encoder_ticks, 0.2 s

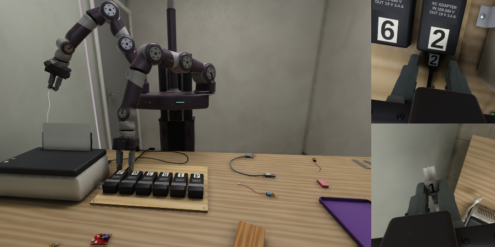R joints 62 15 -5 124 -38 24 131, 210 -586 362, -2 -50 -87, -35 82 -46, 18. L joints -46 72 -5 92 126 -14 -82, 429 -129 40, 28 -1 -96, -1 -100 1, 40. Torso joints 776. Base. Camera 1075 202 396, -96 -11 -24, -11 99 -2
2750,2219,1995,3460,1610,2321,3538,18,1527,2867,1996,3099,3476,1891,1112,40,776,0,0,2048

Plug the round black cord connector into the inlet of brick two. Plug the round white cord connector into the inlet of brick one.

2705,2154,1992,3525,1663,2327,3407,0,1511,2792,2003,3168,3474,1888,1129,50,776,0,0,2048
